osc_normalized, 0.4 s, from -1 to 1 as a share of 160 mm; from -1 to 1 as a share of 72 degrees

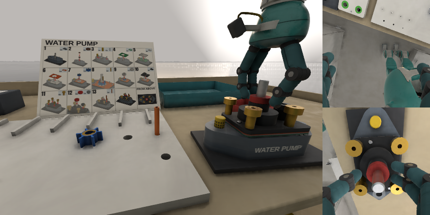R 327 -346 122, -1 0 -100, 92 -39 -1, 46, tips 0 -32 145, 12 31 146, -12 31 147. L 344 275 398, 0 0 -100, 0 -100 0, 126, tips 0 75 145, 12 -74 147, -12 -74 147. Base. Head -29 18. Camera 189 -45 182, 83 -45 -31, -48 -88 0

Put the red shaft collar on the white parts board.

[0.000, 0.000, 0.000, 0.000, 0.000, 0.000, 0.51, 0.000, 0.035, 0.001, 0.000, -0.032, 0.001, 0.000, -0.039, 0.001, 0.000, 0.000, 0.000, 0.000, 0.000, 0.000, -1.00, 0.000, 0.000, 0.000, 0.000, 0.000, 0.000, 0.000, 0.000, 0.000, 0.000, 0.000, 0.000, 0.000, 0.000]
